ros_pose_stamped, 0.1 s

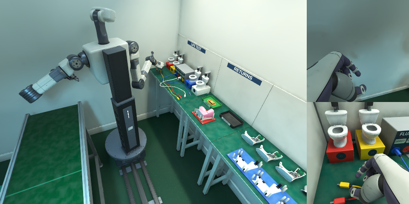R 212 -651 50, 43 -37 -82, -66 -75 0, 13, tips 15 27 124, 15 67 126, 7 43 74, -10 40 66, -22 39 59. L 400 202 125, -10 -57 -82, -98 17 0, 12, tips 15 -28 124, 15 -65 125, 6 -44 74, -10 -40 66, -22 -39 59. Base. Camera -1088 403 894, 63 -46 -63, -60 -80 -2
right_pose: {position: {x: 0.2118, y: -0.6512, z: 0.0500}, orientation: {x: 0.893, y: -0.336, z: 0.281, w: 0.104}}
right_gripper: {position: 0.0126}
right_thumb: {thumb_x: 0.0150, thumb_y: 0.0274, thumb_z: 0.1245}
right_index: {index_x: 0.0152, index_y: 0.0666, index_z: 0.1257}
right_middle: {middle_x: 0.0066, middle_y: 0.0434, middle_z: 0.0740}
right_ring: {ring_x: -0.0097, ring_y: 0.0403, ring_z: 0.0655}
right_little: {little_x: -0.0216, little_y: 0.0389, little_z: 0.0594}
left_pose: {position: {x: 0.3996, y: 0.2017, z: 0.1250}, orientation: {x: 0.613, y: -0.730, z: 0.192, w: 0.232}}
left_gripper: {position: 0.0115}
left_thumb: {thumb_x: 0.0148, thumb_y: -0.0280, thumb_z: 0.1244}
left_index: {index_x: 0.0152, index_y: -0.0652, index_z: 0.1254}
left_middle: {middle_x: 0.0062, middle_y: -0.0438, middle_z: 0.0745}
left_ring: {ring_x: -0.0097, ring_y: -0.0403, ring_z: 0.0661}
left_little: {little_x: -0.0216, little_y: -0.0389, little_z: 0.0594}
base: {forward: 0.0000, left: 0.0000, turn_left: 0.000}

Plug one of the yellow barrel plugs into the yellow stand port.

right_pose: {position: {x: 0.2171, y: -0.6572, z: 0.0480}, orientation: {x: 0.900, y: -0.316, z: 0.284, w: 0.098}}
right_gripper: {position: 0.0124}
right_thumb: {thumb_x: 0.0149, thumb_y: 0.0270, thumb_z: 0.1242}
right_index: {index_x: 0.0153, index_y: 0.0668, index_z: 0.1254}
right_middle: {middle_x: 0.0058, middle_y: 0.0432, middle_z: 0.0736}
right_ring: {ring_x: -0.0097, ring_y: 0.0403, ring_z: 0.0651}
right_little: {little_x: -0.0206, little_y: 0.0388, little_z: 0.0592}
left_pose: {position: {x: 0.3995, y: 0.2018, z: 0.1249}, orientation: {x: 0.613, y: -0.730, z: 0.192, w: 0.232}}
left_gripper: {position: 0.0117}
left_index: {index_x: 0.0144, index_y: -0.0662, index_z: 0.1251}
left_middle: {middle_x: 0.0061, middle_y: -0.0437, middle_z: 0.0746}
left_ring: {ring_x: -0.0097, ring_y: -0.0405, ring_z: 0.0666}
left_little: {little_x: -0.0210, little_y: -0.0390, little_z: 0.0597}
base: {forward: -0.0002, left: 0.0000, turn_left: 0.000}
